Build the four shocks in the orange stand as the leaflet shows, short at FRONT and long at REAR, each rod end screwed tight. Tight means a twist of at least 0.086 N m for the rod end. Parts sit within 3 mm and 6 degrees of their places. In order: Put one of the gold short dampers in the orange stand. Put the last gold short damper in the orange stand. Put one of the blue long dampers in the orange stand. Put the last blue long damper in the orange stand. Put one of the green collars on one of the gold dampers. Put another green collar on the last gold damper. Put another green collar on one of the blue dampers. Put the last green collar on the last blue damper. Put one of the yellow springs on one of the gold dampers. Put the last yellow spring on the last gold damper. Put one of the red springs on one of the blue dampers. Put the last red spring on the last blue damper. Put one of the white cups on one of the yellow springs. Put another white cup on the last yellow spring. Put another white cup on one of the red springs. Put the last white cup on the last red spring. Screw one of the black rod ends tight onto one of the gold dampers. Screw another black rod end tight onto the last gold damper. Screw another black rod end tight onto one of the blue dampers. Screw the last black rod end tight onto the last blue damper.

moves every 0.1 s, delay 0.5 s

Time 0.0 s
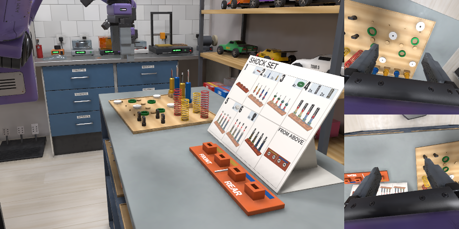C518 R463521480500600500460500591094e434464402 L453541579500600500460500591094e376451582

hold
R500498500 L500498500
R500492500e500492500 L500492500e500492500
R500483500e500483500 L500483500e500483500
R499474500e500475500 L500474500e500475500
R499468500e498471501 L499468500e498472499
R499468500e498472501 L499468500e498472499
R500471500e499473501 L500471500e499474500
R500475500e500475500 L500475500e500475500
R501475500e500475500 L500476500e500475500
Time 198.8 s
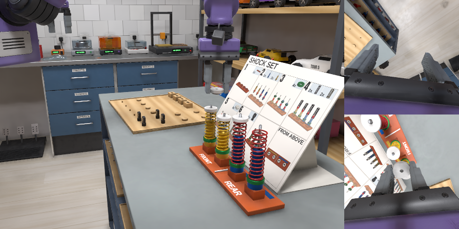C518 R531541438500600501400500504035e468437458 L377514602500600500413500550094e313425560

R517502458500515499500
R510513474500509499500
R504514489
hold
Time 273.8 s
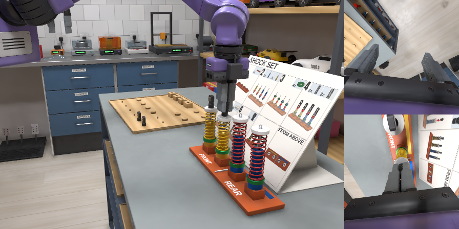C518 R534553439500600501595500531008e476457483 L377514602500600500413500550094e313425560

hold
hold
R500500500499496500500
R500499500500475500500
R500499500500451500500
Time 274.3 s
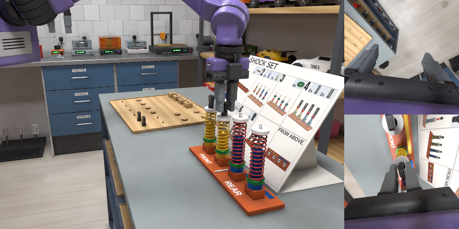C518 R534553439499600501595500531032e476457483 L377514602500600500413500550094e313425560

R500499500500433500500e499492493
R500500500500427499500
R500500500500426500500e499493492
R500500501500425500500
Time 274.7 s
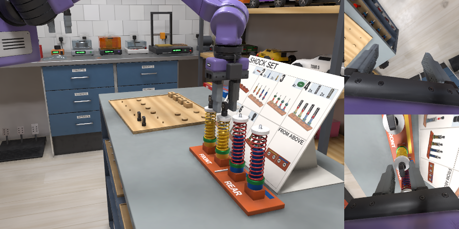C518 R534553439499600500592501538032e476457483 L377514602500600500413500550094e313425560

R500500500500425500500
R500500500500425500500e498490487
R499500500500425500500
R500500500500425500500e498491486
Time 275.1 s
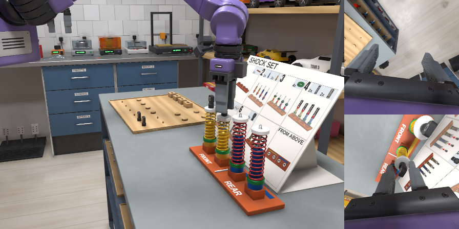C518 R534553439500600500535500594032e476454480 L377514602500600500413500550094e313424560

R499500500500425500500
R500499500500425500500
R500499500500425500500e497491481
R500500500500430499500
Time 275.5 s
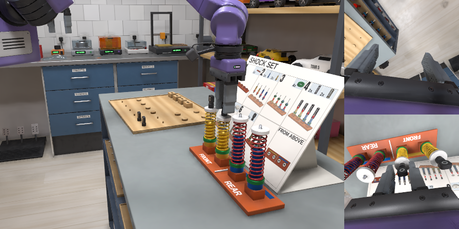C518 R534553439500600500448500586032e475450475 L377514602500600500413500550094e313424560

R500500500500450499500
R500500500500474500468
hold
hold
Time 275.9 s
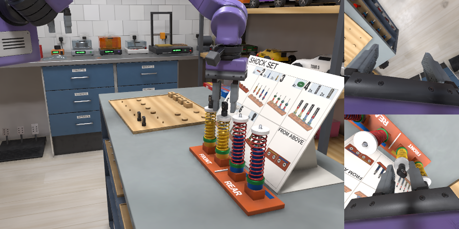C518 R534553439500600500401500513032e474447469 L377514602500600500413500550094e313424560

hold
hold
hold
R499500500500525500500
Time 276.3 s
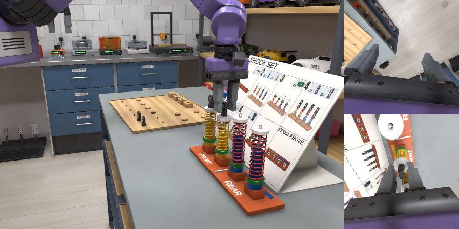C518 R534553439500600500405500469008e474446465 L377514602500600500413500550094e313425560

R499500500500550500500e502506517
R500500500500569500500
R500500500500574500500
R500500500499575500500e503511522
R500500500499575500500
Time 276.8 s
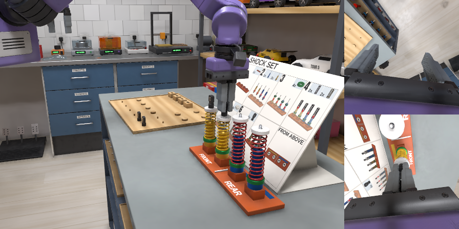C518 R534553439500600500403500475008e474446465 L377514602500600500413500550094e313425560

R500500500499575500500
R500500500499575500500e502511517
R500500499500575500500
R500500499500575500500
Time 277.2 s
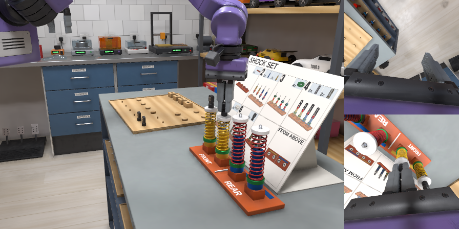C518 R534553439500600500417500556008e475449472 L377514602500600500413500550094e313425560

R500500499499575500500e501510513
R500500499499572500500
R500500499499558500500
R500500499499542500500e500506508
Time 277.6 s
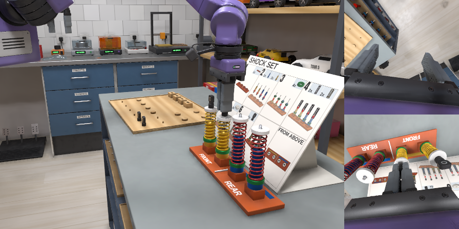C518 R534553439500600500492500600008e475452478 L377514602500600500413500550094e313424560

R500500499499530500500
R500500499499526500500
R500500499499525500500
R500500499499523500500
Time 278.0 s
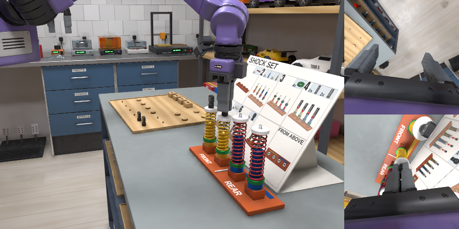C518 R534553439500600501569500572008e476455481 L377514603500600500413500550094e313424560

R500500499499516500500
hold
hold
hold
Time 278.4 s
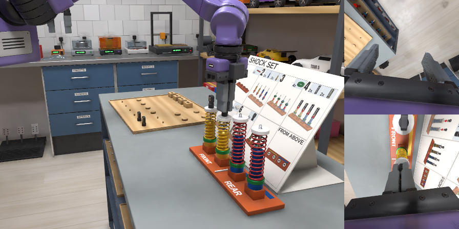C518 R534553439500600501590500544008e476456483 L377514602500600500413500550094e313424560

hold
R500500499499500500524
hold
hold
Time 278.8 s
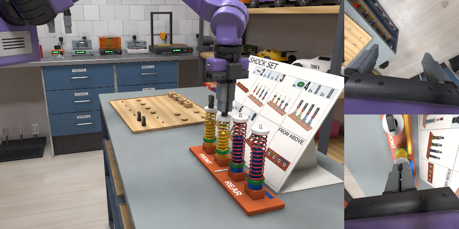C518 R534553439500600501595500531008e476456483 L377514602500600500413500550094e313424560

hold
R500500500500496500500
R500500500500475500500e500500500
R500500500500451500500
R500500500500434500500
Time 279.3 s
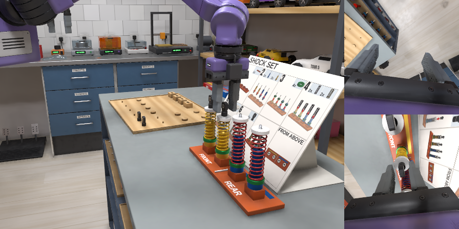C518 R534553439500600500595500531032e476457483 L377514602500600500413500550094e313424560

R500499500500427500500e498491492
R499499500500426499500
R499500500500425499500e498491491
R499500500500425500500
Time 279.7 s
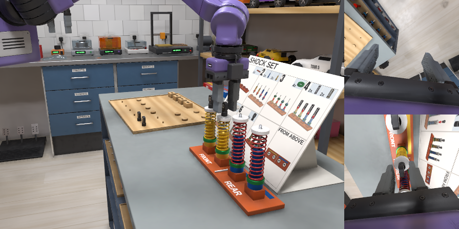C518 R534553439500600500585500553032e476456483 L377514602500600500413500550094e313424560

R500500500500425500500
R500500500500425500500e498491487
R500500500500425500500
R500500500500425500500
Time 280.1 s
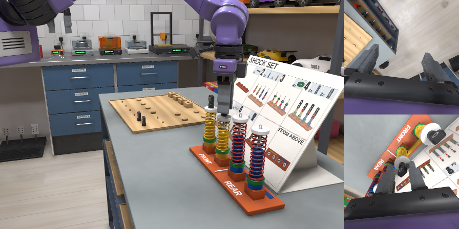C518 R534553439500600500513500599032e475453479 L377514602500600500413500550094e313424560

R500499501500425499500
R500499500500425499500e497490481
R500500500500429499500
R500500500500450500500
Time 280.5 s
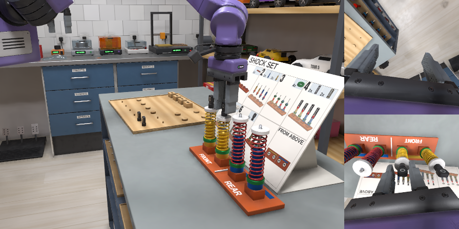C518 R534553439500600500431500572032e475450474 L377514602500600500413500550094e313425560

R500500500500474500468
hold
hold
hold
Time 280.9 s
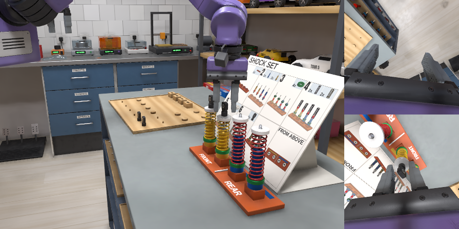C518 R534553439500600500400500491032e474446468 L377514602500600500413500550094e313425560

hold
hold
R500500500500525500500
R500500500500550500500
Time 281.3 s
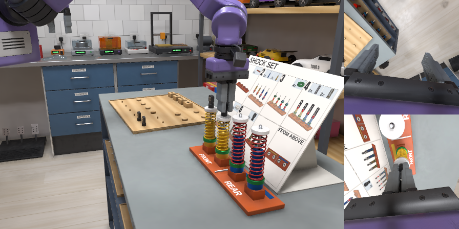C518 R534553439500600501405500469008e474446465 L377514602500600500413500550094e313425560

R499500500499569500500e503509523
R500500500499574500500
R500500500499575500500
R500500500500575500500e503512520
R500500499500575500500
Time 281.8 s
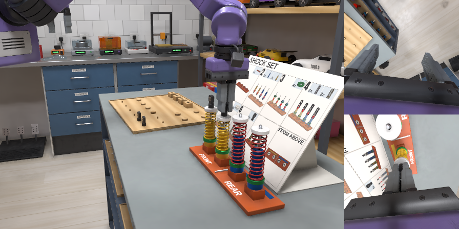C518 R534553439500600501400500493008e474446467 L377514602500600500413500550094e313424560

R500500499500575500500
R500500500499575500500e502511515
R500500500499575500500
R500500499499575500500e501511514
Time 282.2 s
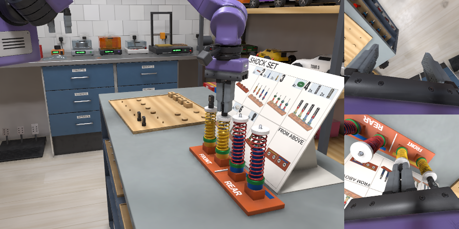C518 R534553439500600500431500573008e475450474 L377514603500600500413500550094e313424560

R500500499500572500500
R500500499500558500500
R500500499499542500500
R500500499499530500500e501505506
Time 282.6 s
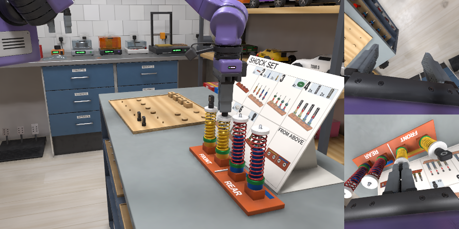C518 R534553439500600500514500599008e475453480 L377514602500600500413500550094e313424560

R500500499499526500500
R500500499499525500500
R500500499499523500500
R500500499499516500500
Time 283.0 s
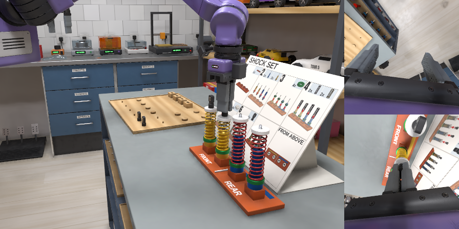C518 R534553439500600500577500564008e476456482 L377514602500600500413500550094e313425560

hold
R500500499499503500500
hold
hold
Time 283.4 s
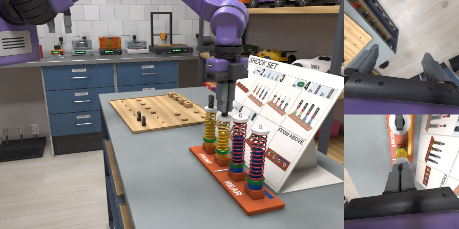C518 R534553439500600500593500538008e476456483 L377514603500600500413500550094e313424560

R500500499499500500524
hold
hold
hold
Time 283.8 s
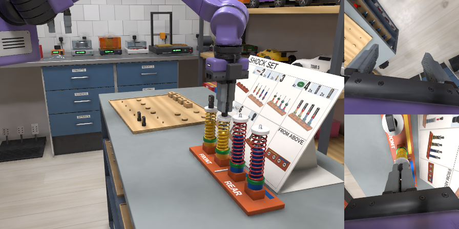C518 R534553439500600500595500531008e476457483 L377514602500600500413500550094e313424560

R500499500500496500500
R500499500500475500500e499499500
R500500500500451500500
R499500500500433500500
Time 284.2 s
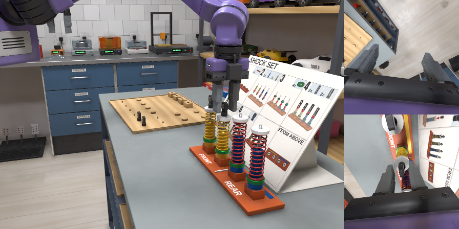C518 R534553439500600500595500531032e476457483 L377514602500600500413500550094e313424560

R499500500500427500500e499492492
R500500500500425500500
R500500500500425500500e499493491
R500500501500425500500
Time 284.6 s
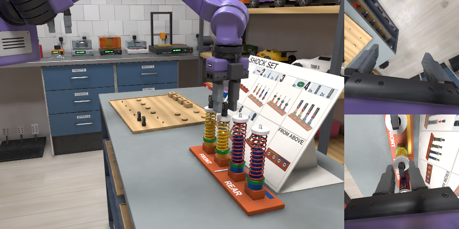C518 R534553439500600500585500553032e476456483 L377514602500600500413500550094e313424560

R500500500500425500500
R500500500500425500500e498490487
R500500500500425500500
R499500500500425500500
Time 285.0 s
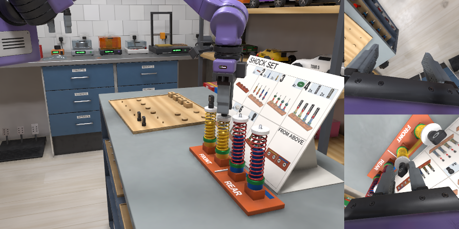C518 R534553439500600500513500599032e476453480 L377514602500600500413500550094e313424560

R500499500500425500500e497490483
R500499500500425500500
R500500500500429499500
R500500501500450500500
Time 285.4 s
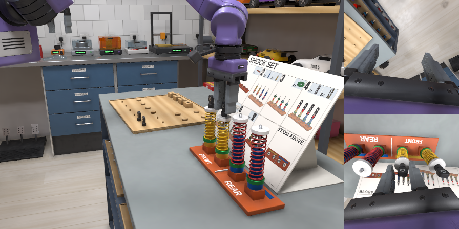C518 R534553439500600500430500572032e475450475 L377514602500600500413500550094e313424560

R499500500500474500468
hold
hold
hold
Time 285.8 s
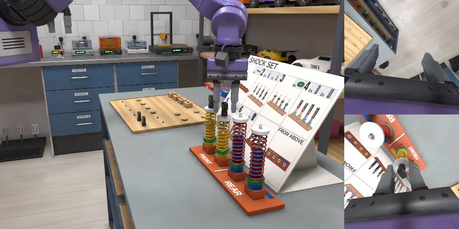C518 R534553439500600500400500491032e474447468 L377514602500600500413500550094e313424560

hold
hold
R500500500500525500500e501504511
R500500500500550500500
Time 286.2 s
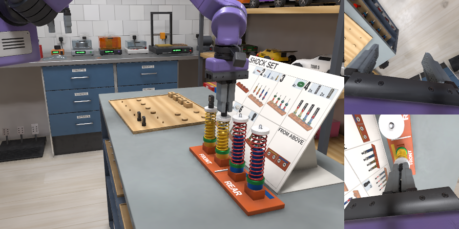C518 R534553439500600500405500469008e474446466 L377514602500600500413500550094e313424560

R500500500500569500500
R500500500500574500500e503510522
R500500500500575500500
R500500500499575500500
R501500500499575500500e502511517
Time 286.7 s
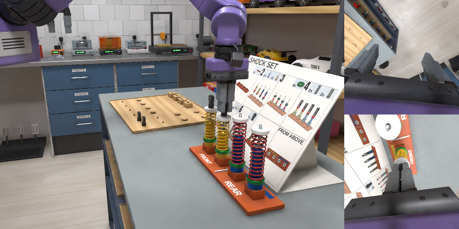C518 R534553439500600500400500492008e474447468 L377514602500600500413500550094e313425560

R501500500499575500500
R500500499500575500500e501511515
R500500499500575500500
R500500499499575500500
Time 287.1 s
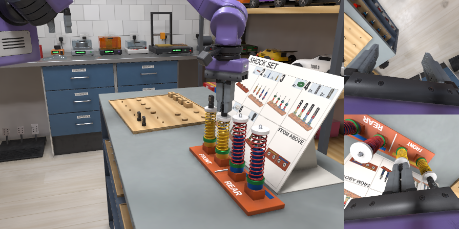C518 R534553439500600500431500573008e475450475 L377514602500600500413500550094e313424560

R500500499499575500500e501509511
R500500499499575500500
R500500499499571500500
R500500499499550500500e500506507
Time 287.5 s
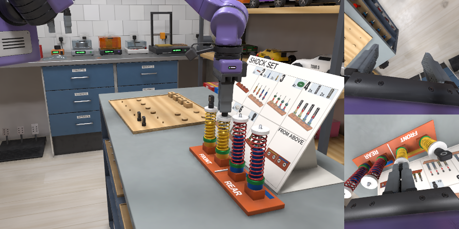C518 R534553439500600500514500599008e476454480 L377514602500600500413500550094e313424560

hold
R500500499499508500500
hold
hold
